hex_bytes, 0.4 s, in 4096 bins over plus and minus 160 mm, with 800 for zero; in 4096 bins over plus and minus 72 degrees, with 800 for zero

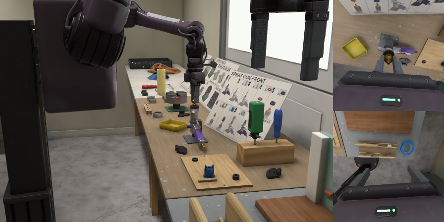R 163 63 489, 0 100 0, 29 0 -96, 110. L 118 326 1417, 0 100 -1, 29 -1 -96, 23. Base. Camera 505, 0 26 97, 100 1 0

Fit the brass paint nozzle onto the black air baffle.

8008008008008008000007FF7FF827800800800D7B800800800
